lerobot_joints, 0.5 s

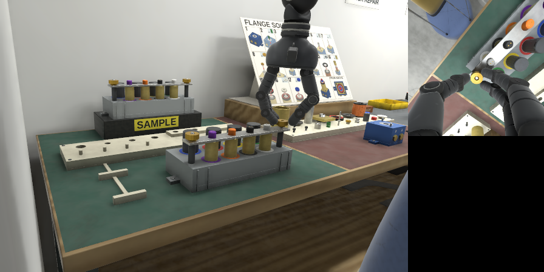R joints 125 36 -114 137 -67 17 149, 529 -131 125, 1 1 -100, 78 63 1, 22, tips 0 -24 176, 15 20 178, -15 20 178. Torso joints 606. Base. Camera 55 386 268, 81 -51 -28, -52 -85 4
{"j1.pos": 125.3, "j2.pos": 36.0, "j3.pos": -114.3, "j4.pos": 136.7, "j5.pos": -67.4, "j6.pos": 16.8, "j7.pos": 149.1, "grip.pos": 14, "thumb_x.pos": 0.0, "thumb_y.pos": -23.9, "thumb_z.pos": 176.5, "index_x.pos": 15.2, "index_y.pos": 20.4, "index_z.pos": 177.7, "middle_x.pos": -15.2, "middle_y.pos": 20.0, "middle_z.pos": 177.9, "t1.pos": 605.7, "forward.pos": 0.0, "left.pos": 0.0, "turn_left.pos": 0.0}

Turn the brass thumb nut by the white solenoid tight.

{"j1.pos": 125.9, "j2.pos": 35.4, "j3.pos": -115.3, "j4.pos": 136.1, "j5.pos": -67.1, "j6.pos": 17.7, "j7.pos": 95.5, "grip.pos": 16, "thumb_x.pos": 0.0, "thumb_y.pos": -24.1, "thumb_z.pos": 176.4, "index_x.pos": 15.2, "index_y.pos": 22.8, "index_z.pos": 177.7, "middle_x.pos": -15.2, "middle_y.pos": 22.7, "middle_z.pos": 177.9, "t1.pos": 605.5, "forward.pos": 0.0, "left.pos": 0.0, "turn_left.pos": 0.0}
